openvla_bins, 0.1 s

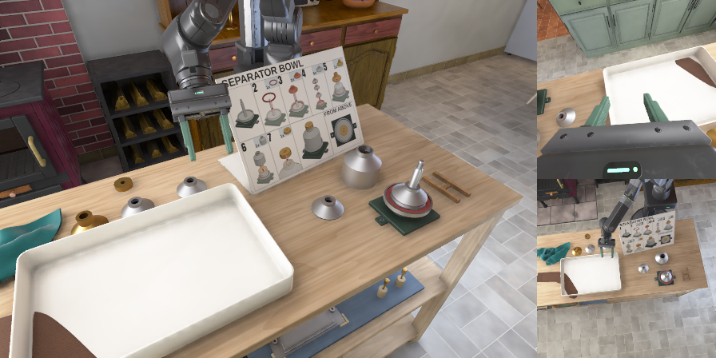R -110 -54 613, 23 97 -7, -95 21 -24, 60. Base. Camera 574, 0 -77 -64

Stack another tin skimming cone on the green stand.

114 130 138 128 132 132 140 128 128 128
